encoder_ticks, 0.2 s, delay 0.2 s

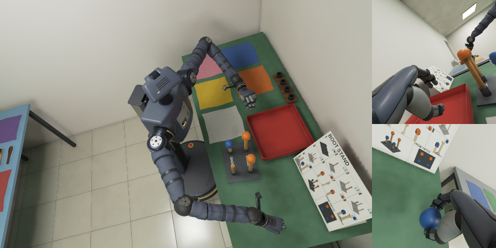R joints 90 51 -110 68 87 -35 16, 682 -392 99, 0 0 -100, 100 9 0, 40, tips 14 18 124, 24 74 125, 6 72 125, -10 41 57, -22 41 51. L joints 16 86 -53 115 -143 -32 -147, 444 242 156, 44 -64 -63, -48 43 -77, 44, tips 15 -17 124, 23 -76 125, 6 -77 125, -10 -40 66, -22 -39 59. Torso joints 699. Base. Camera 599 -632 1489, -33 43 -84, 93 31 -21
3070,2634,793,2818,3043,1647,2235,40,14,18,124,24,74,125,6,72,125,-10,41,57,-22,41,51,2227,3023,1444,3362,417,1681,380,44,15,-17,124,23,-76,125,6,-77,125,-10,-40,66,-22,-39,59,699,0,0,2048

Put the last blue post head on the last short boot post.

3157,2734,795,3007,3049,1586,2181,25,16,36,121,23,64,123,6,64,123,-10,42,56,-21,41,51,2228,3025,1445,3364,419,1681,380,44,15,-17,124,23,-76,125,6,-77,125,-10,-40,66,-21,-39,59,698,0,0,2048
